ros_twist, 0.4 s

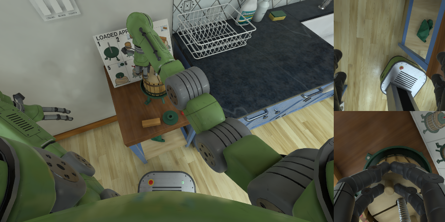R 619 119 991, 3 9 -100, 99 -14 2, 0, tips 18 -5 146, 18 8 146, -18 13 147, -18 -15 147. L 340 485 991, 15 -4 -99, 48 -87 10, 126, tips 18 74 147, 18 -74 147, -18 -74 147, -18 74 147. Base. Head 0 62. Camera 98 2 1564, 47 0 -88, 0 -100 0

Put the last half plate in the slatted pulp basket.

right_twist: {linear: {x: 0.000, y: 0.000, z: 0.000}, angular: {x: 0.00, y: 0.00, z: 0.00}}
right_gripper: {position: 0.024}
right_thumb: {thumb_x: 0.000, thumb_y: -0.032, thumb_z: 0.003}
right_index: {index_x: 0.000, index_y: 0.028, index_z: 0.002}
right_middle: {middle_x: 0.000, middle_y: 0.022, middle_z: 0.003}
right_ring: {ring_x: 0.000, ring_y: -0.020, ring_z: 0.003}
left_twist: {linear: {x: 0.000, y: 0.000, z: 0.000}, angular: {x: 0.00, y: 0.00, z: 0.00}}
left_gripper: {position: 0.126}
left_thumb: {thumb_x: 0.000, thumb_y: 0.000, thumb_z: 0.000}
left_index: {index_x: 0.000, index_y: 0.000, index_z: 0.000}
left_middle: {middle_x: 0.000, middle_y: 0.000, middle_z: 0.000}
left_ring: {ring_x: 0.000, ring_y: 0.000, ring_z: 0.000}
cmd_vel: {linear: {x: 0.000, y: 0.000}, angular: {z: 0.000}}
head: {pan: 0.00, tilt: 0.00}
